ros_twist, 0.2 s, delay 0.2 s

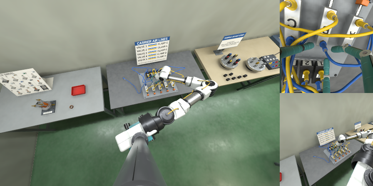R 435 -424 102, 23 22 -95, 48 82 31, 40, tips 0 -40 200, 17 10 199, -17 10 200. Base. Head -28 69. Camera 23 -37 1139, 32 -16 -93, -46 -89 0

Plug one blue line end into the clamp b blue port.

twist: {linear: {x: 0.000, y: 0.000, z: 0.111}, angular: {x: 0.00, y: 0.00, z: 0.00}}
gripper: {position: 0.045}
thumb: {thumb_x: 0.000, thumb_y: 0.000, thumb_z: 0.000}
index: {index_x: 0.000, index_y: 0.000, index_z: 0.000}
middle: {middle_x: 0.000, middle_y: 0.000, middle_z: 0.000}
cmd_vel: {linear: {x: 0.000, y: 0.000}, angular: {z: 0.00}}
head: {pan: 0.00, tilt: 0.00}
